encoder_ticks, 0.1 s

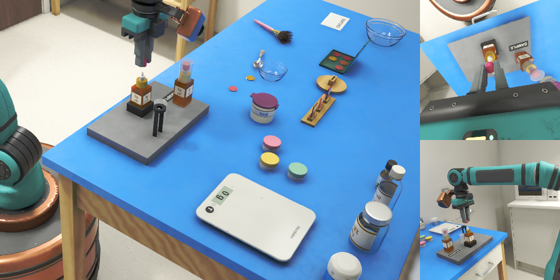R joints -19 -20 105 0 94 19, 430 125 175, 0 0 -100, 0 100 0, 17. Camera 1131 -772 845, -38 69 -62, 82 56 13
1835,1826,3248,2050,3115,2261,17

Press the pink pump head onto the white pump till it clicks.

1835,1824,3263,2050,3102,2261,0
